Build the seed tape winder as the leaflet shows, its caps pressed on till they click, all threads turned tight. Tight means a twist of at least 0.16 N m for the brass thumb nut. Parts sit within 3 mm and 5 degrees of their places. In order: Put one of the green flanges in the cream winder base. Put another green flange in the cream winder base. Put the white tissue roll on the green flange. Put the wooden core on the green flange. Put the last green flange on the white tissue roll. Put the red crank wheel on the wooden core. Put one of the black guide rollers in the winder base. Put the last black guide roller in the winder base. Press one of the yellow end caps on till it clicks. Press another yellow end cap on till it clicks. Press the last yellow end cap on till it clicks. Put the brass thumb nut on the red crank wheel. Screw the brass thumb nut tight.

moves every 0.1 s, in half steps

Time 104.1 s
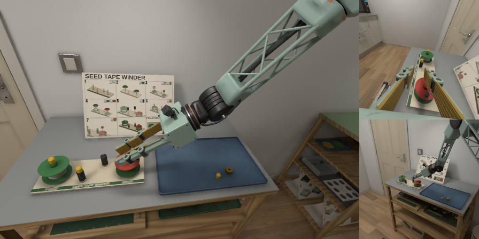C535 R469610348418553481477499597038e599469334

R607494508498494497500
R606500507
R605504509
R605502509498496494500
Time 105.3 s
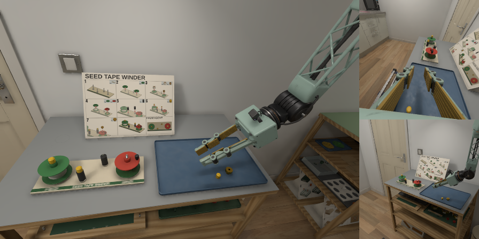C535 R538613355419556479474499597038e628451352

R599538511
R595540509498494497500
R585540508
R564534504
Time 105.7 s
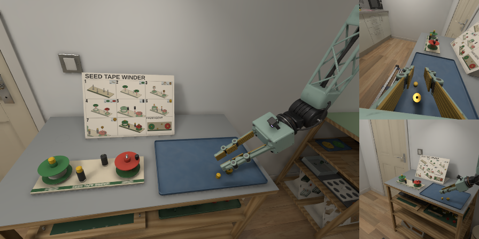C535 R557621357420556478473499596038e634455364

R539528502
R517516501
R504508500
hold
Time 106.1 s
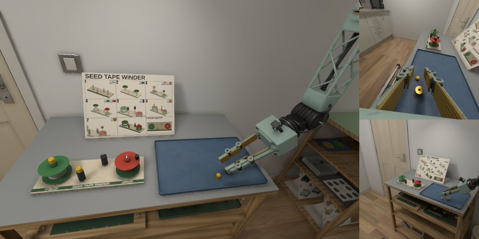C535 R561623357421556477472500596038e635458369

hold
R494518499
R486534497
R481546496
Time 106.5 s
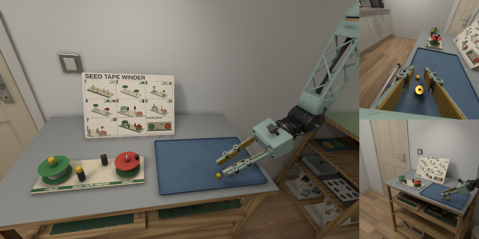C535 R559628357421557477472500596038e632461370

R487546494
R493540497
R498528501
R500512500
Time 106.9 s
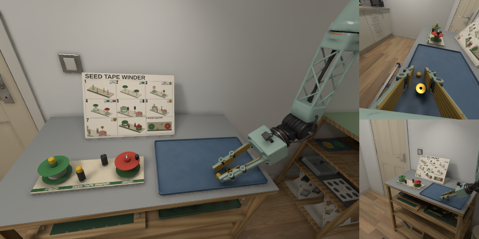C535 R557636356421556476472500596038e626469374

hold
hold
R501500502502500499462
hold
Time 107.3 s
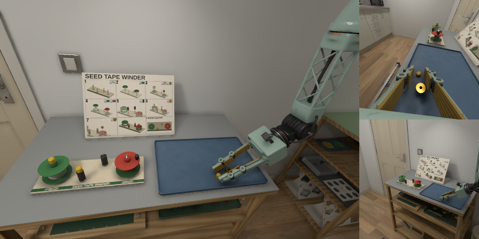C535 R557636356421557477472500596038e626470374

R500500500
hold
hold
hold
hold
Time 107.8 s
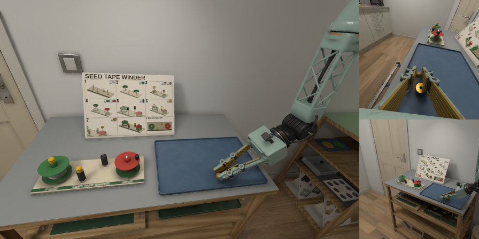C535 R557636356421557477472500596017e626470373

hold
hold
hold
R491482501
R477466501
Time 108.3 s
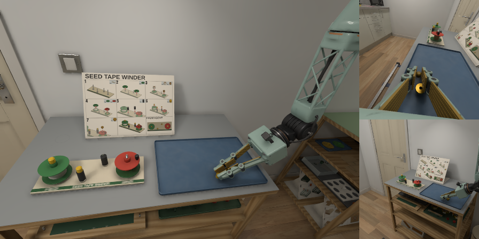C535 R557635356421557477472500596017e626469373

R451456500499500498500
R424454503500502500500
R409452505
R407450506
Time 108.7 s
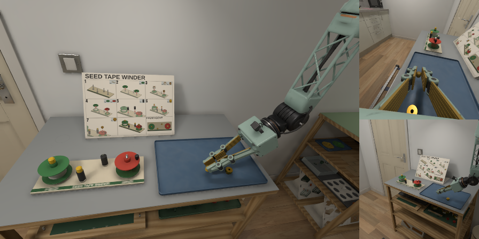C535 R542625357421557476472501596017e625461362

R404452506501504502500
R406452505
R403452504
R404452506501504502500
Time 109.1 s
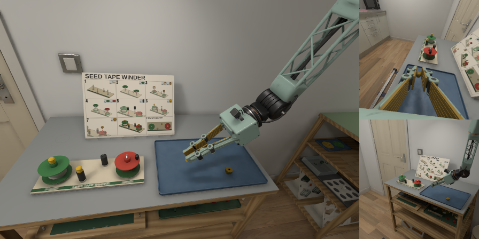C535 R521615358421557477472501596017e622456352

R402458505
R402464505502504503500
R397476506
R394488505500504504500
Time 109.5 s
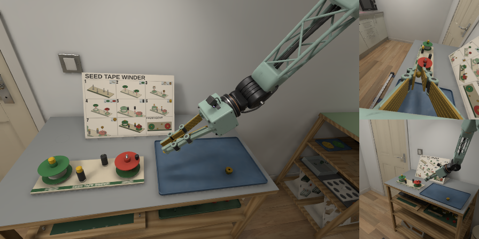C535 R500607359422558478473501596017e617457345

R394500508
R396510507502506503500
R397514506
R394516505
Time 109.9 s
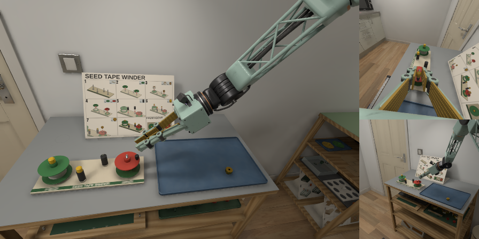C535 R477608360421558478474501597017e606466343

R394518505
R394518505500504504500
R400518506500506504500
R410520507
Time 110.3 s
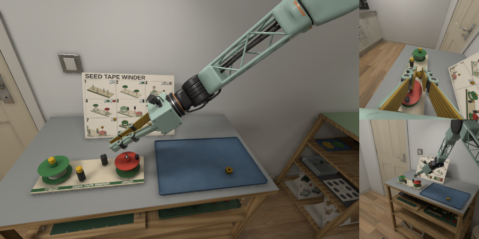C535 R454612361421558479475501597017e595479342

R437524502
R465528501
R488518500
hold
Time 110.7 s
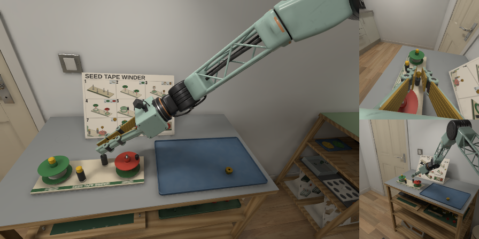C535 R445617361420557480477500597017e590487341

hold
R501502502
hold
R501506502
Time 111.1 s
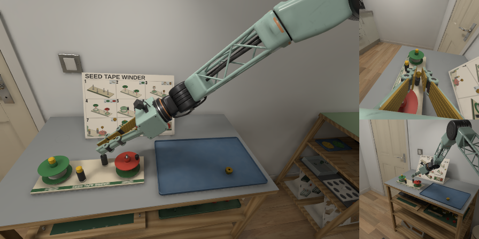C535 R445617362420557481477500597017e590487341

R500510500
R500512500
R500510500
R501510502
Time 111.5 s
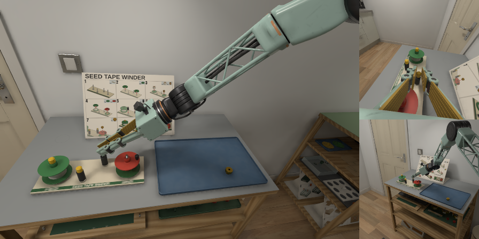C535 R445619362420557481477500597017e589488342

R500512500
R500510500
R500510500
R500510500
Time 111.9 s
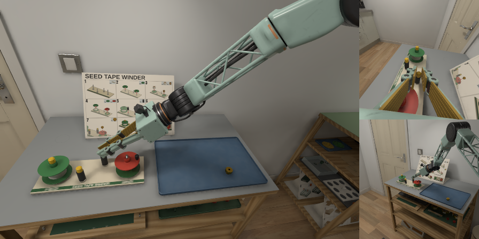C535 R445621362420557481477500597017e588490342

R500512500
R500516500
R500520500
R500516500
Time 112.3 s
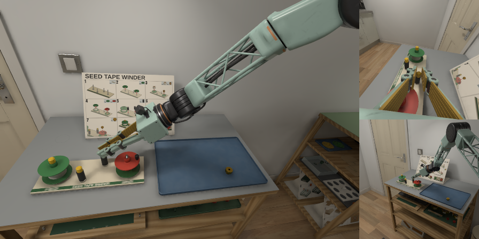C535 R445622362419556481477500597017e588491342

R500512500
R500508500
R500506500
R500502500
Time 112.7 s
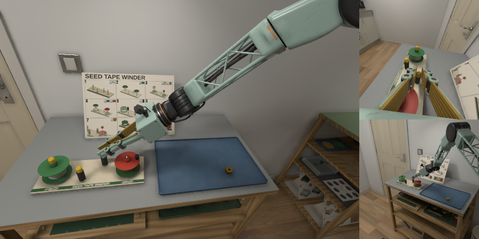C535 R445621362420557480476501597017e588490342

R502500499500502500513
R500498500
hold
hold
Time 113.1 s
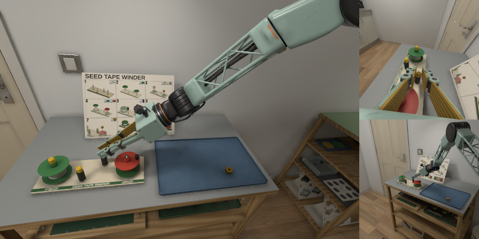C535 R445621362420557481477500597026e588490342

hold
hold
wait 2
R514484503500498500500
R529468505502494499520
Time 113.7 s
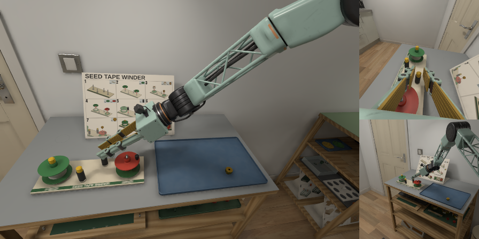C535 R446620362420557481477500597030e589489342

R550458504503484493500
R559468500504474488500
R564476500503468486500
R566488499505466485500
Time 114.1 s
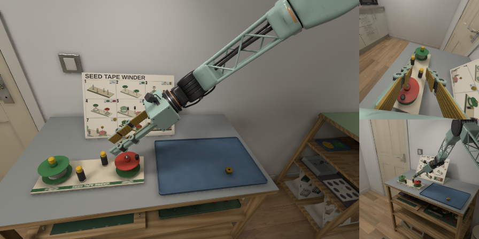C535 R458612362427562471462499593050e596480345

R566496499507464484500
R564496497507462484500
R564500500507462484500
R564504500507464484500
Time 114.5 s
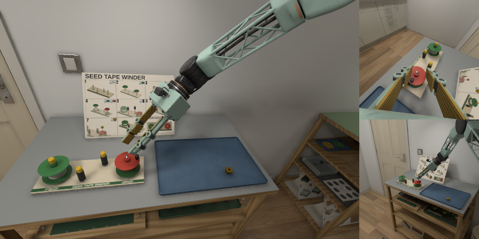C535 R472611362442570459440498580050e600478350

R566504499509464485500
R566504499510464486500
R566502499510464486500
R564502500510464486500
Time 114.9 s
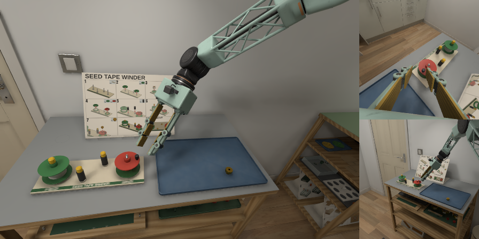C535 R486612362459578452422497563050e602477352

R563502498511462488500
R563502498513462487500
R564504497514464489500
R566502499515464490500
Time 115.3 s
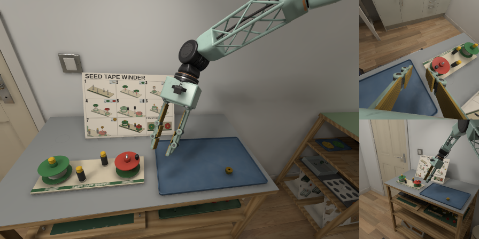C535 R499612361476584452409497540050e603475351

R564504500514464491500
R564506500514464491500
R564508500516464492500
R564506500517464494500
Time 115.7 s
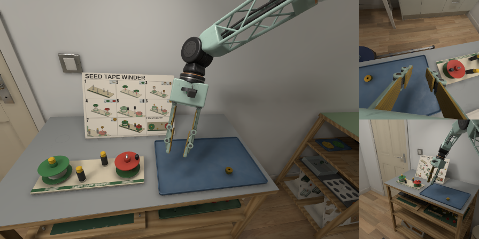C535 R513613362490590457401497516050e605470348

R563510498517464497500
R564512500517464497500
R566510499517464497500
R564508500517466497500
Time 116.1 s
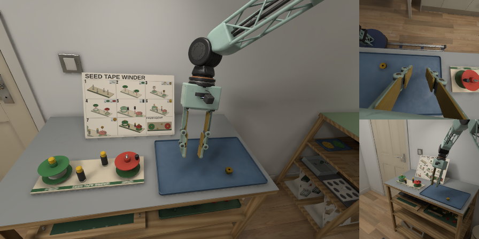C535 R527615361500594466401496490050e609464343

R564510500518466498500
R564510500519464500500
R561510499517464501500
R563510498515466502500
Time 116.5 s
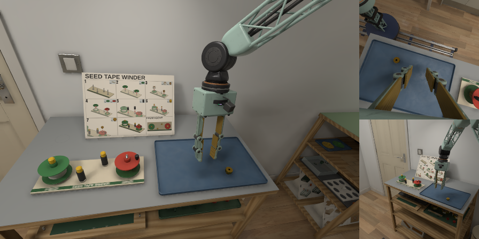C535 R540617361504598478407496465050e614455338

R563508498515466502500
R564508500517466504500
R562508501515466505500
R563508498515466505500
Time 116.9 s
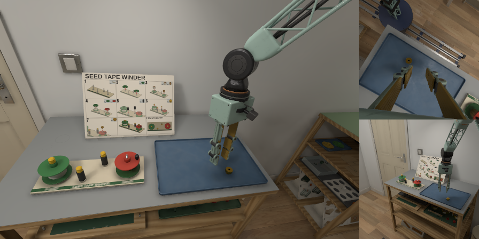C535 R554619361503599490418497442050e621447333

R558510499515466505500
R553510497512470504500
R540512500508478502500
R526512500507486500500
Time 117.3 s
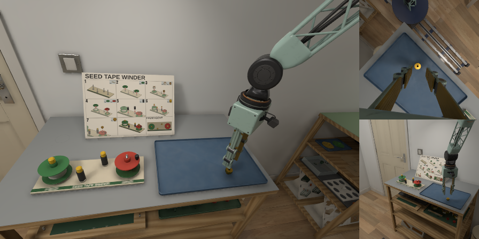C535 R565621361499600498433498426050e627441330

R513508499
hold
R500500500
hold
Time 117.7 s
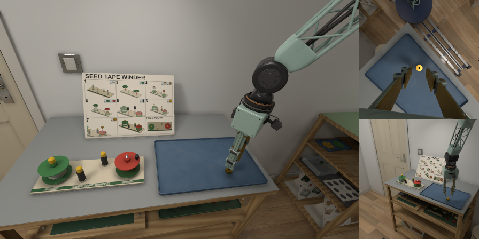C535 R567622361500600500435500424050e627441329

hold
hold
R500518500
R500536500
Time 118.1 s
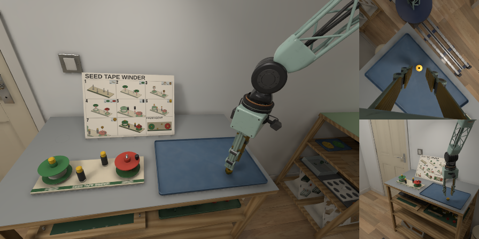C535 R567623361500600500435500424050e626442329

R499548503
R501546502
R500538500
R502526499
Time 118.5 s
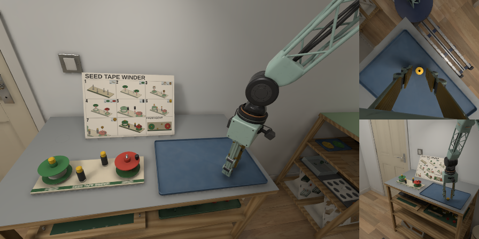C535 R567633362501600500435500424050e620447333

R502512499
hold
hold
R500500500500498500466
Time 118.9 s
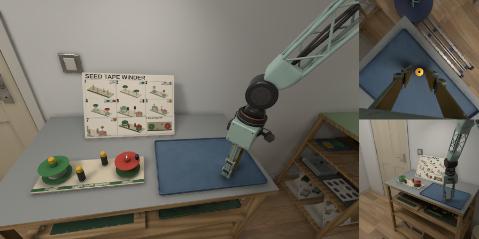C535 R567635361500600500435500424050e619448333

hold
hold
hold
hold
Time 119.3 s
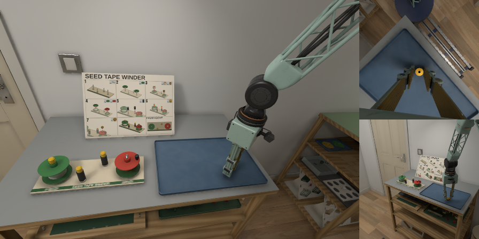C535 R567635361500600500436500423029e619448333

hold
hold
hold
R490484499500498500500
R476468499500492500500
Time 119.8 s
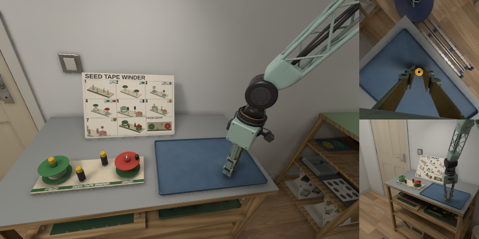C535 R566634361500600500436500423028e620448333

R447462498500482500500
R419468499500472500500
R404470497500468500500
R400470495498466501500
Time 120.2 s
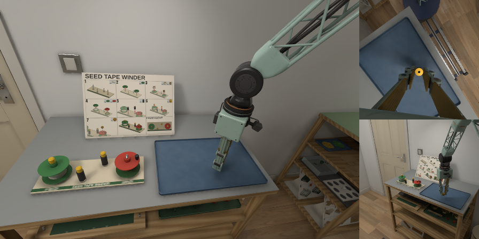C535 R551626361501600500451501413028e616449329

R400470495499464503500
R399472497500464504500
R399472497500466504500
R401472496500466504500
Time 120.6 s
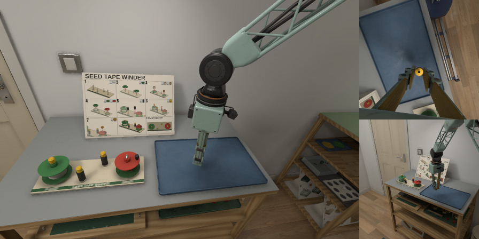C535 R529619360502600500476500403028e608455326

R400472495500466504500
R399470497500466504500
R399472497500466504500
R401474496500466504500
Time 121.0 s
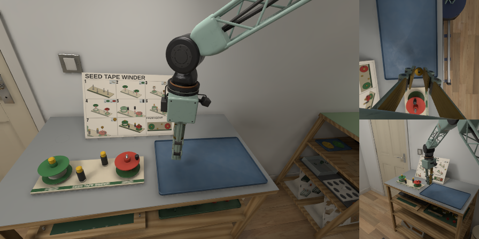C535 R508613359502600500502500400028e599464324

R398478496500464504500
R396484497500464504500
R396490497500466504500
R397494498499466506500
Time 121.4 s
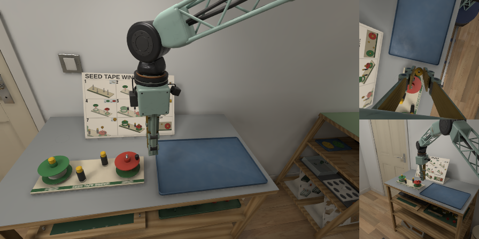C535 R486608358502600500529499404028e587479323

R404502497499468506500
R413512498500470504500
R437520497502478506500
R462524500502488506500
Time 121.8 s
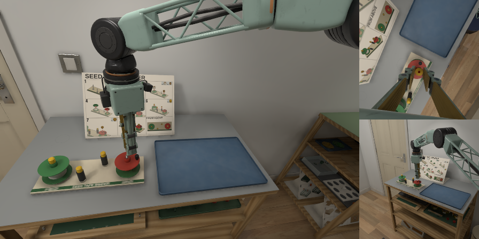C535 R468610357502600500549499413028e576498323

R484514501
hold
R501500502
R501500502500500500500
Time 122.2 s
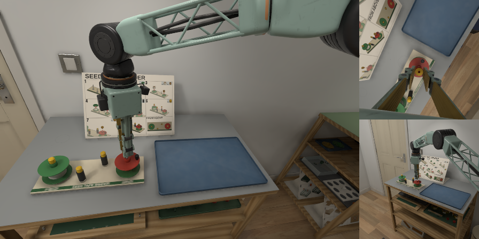C535 R466612357500600500550500414028e576499323

hold
hold
hold
R500506500
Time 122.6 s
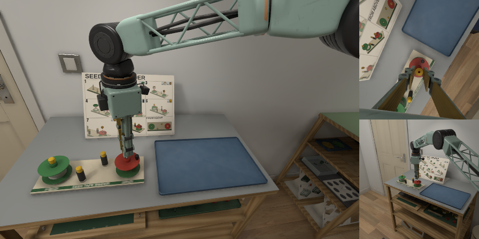C535 R466612357500600500550500414028e576500323

R500510500
R498512501
R498512501
R500512500
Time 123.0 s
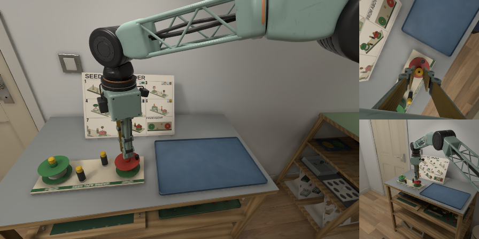C535 R466614357500600500550500414028e575501324

R502510499
R500504500
R500504500
hold
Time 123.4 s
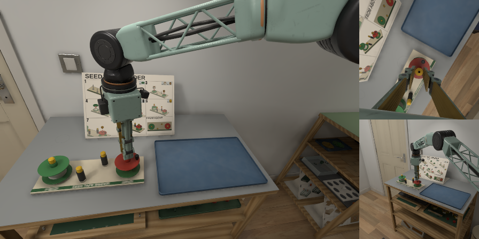C535 R466615357500600500550500414028e575501324

hold
R500504500500534500500
R500504500500568500500
R500502500500580500500
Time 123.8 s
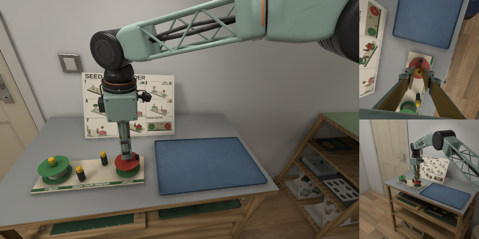C535 R466615357500600500520500402027e575501324

R500502500500582500500
R500502500500582500500
R500502500498580501500
R500502500498580501500
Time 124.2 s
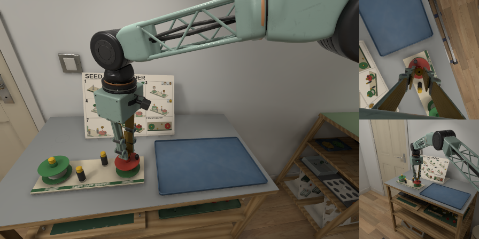C535 R466615357500600500459500409027e575501324

R500502500500580500500
R500502500500580500500
R500502500500580500500
R501502502500580500500
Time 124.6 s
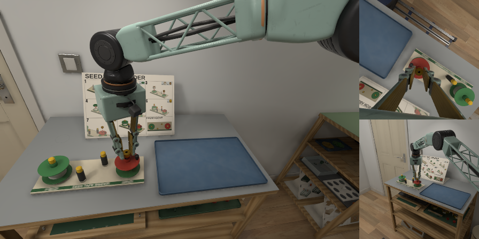C535 R466615357500600500414500449027e575501323

R501502502500582500500
R501502502498582501500
R500502500498580501500
R500502500500580500500
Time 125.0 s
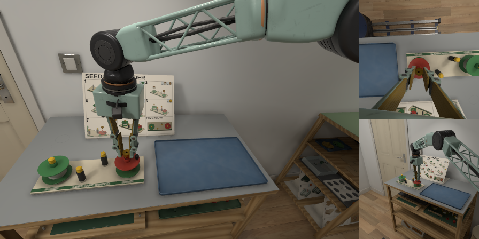C535 R466615357500600500400500508027e575501324

R501502502500580500500
R501502502500582500500
R501502502500582500500
R501502502500580500500
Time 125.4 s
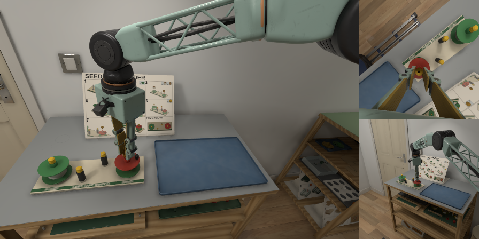C535 R466615357500600500424500565027e575501323

R501502502500580500500
R501502502500580500500
R501502502500580500500
R501502502500580500500
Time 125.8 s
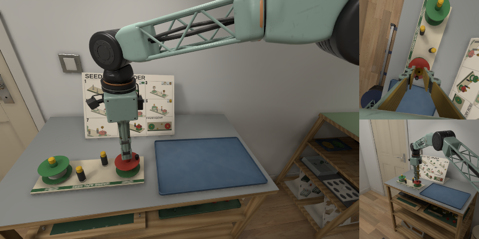C535 R465615357500600500475500597027e575502324

R500504500500580500510
R500504500500558500500
hold
hold
